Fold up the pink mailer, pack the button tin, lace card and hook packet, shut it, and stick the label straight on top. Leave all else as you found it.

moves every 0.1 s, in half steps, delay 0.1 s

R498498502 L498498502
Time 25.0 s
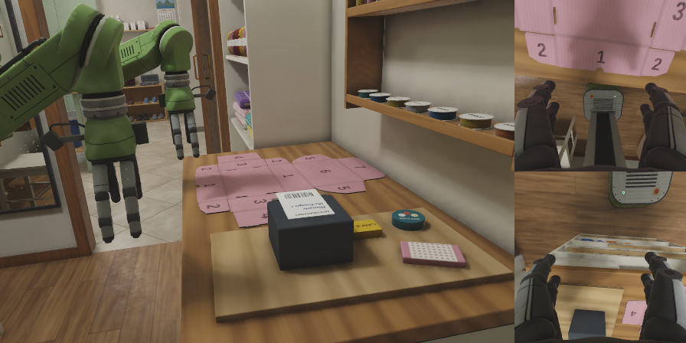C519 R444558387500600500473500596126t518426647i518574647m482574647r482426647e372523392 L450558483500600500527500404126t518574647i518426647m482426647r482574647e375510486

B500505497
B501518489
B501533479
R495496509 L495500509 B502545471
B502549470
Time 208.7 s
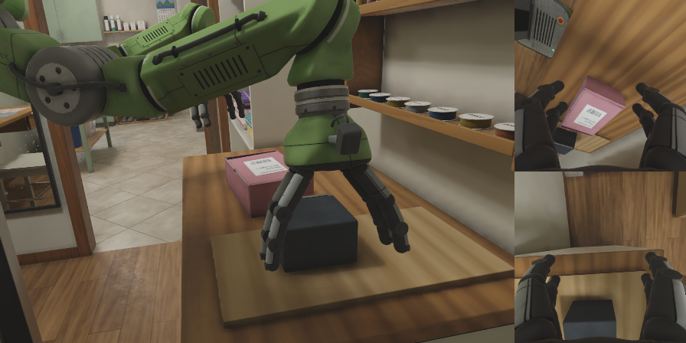C519 R518555347503597476401500485126t518426646i518574647m482574647r482426647e441508377 L472545503516598486567500574105t518560647i518439646m482439647r482561647e394505484

hold
hold
hold
hold
hold
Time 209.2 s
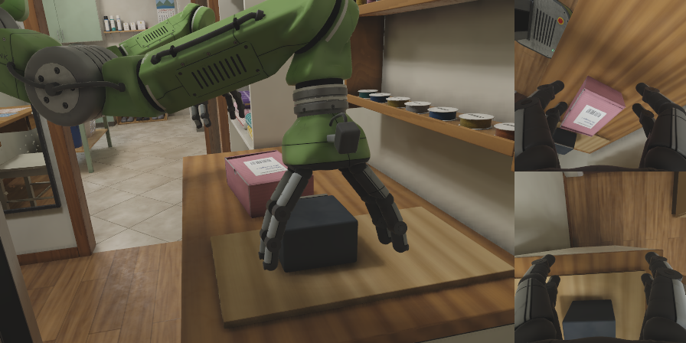C519 R518555347503597476401500485126t518426646i518574647m482574647r482426647e441508377 L472545504516598486567500574105t518560647i518439646m482439647r482561647e394505484

hold
hold
hold
hold
hold
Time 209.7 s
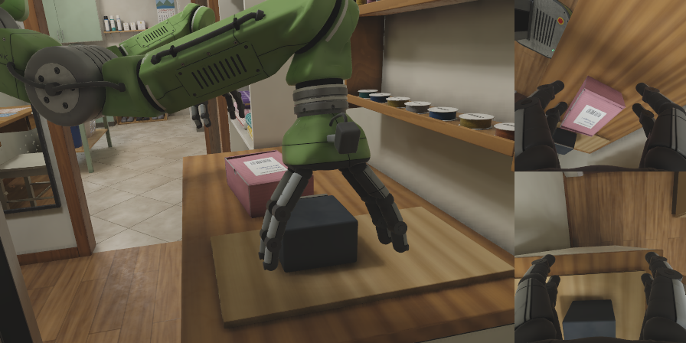C519 R518555347503597476401500485126t518426646i518574647m482574647r482426647e441508377 L472545504516598486567500574105t518560647i518439646m482439647r482561647e394505484

done
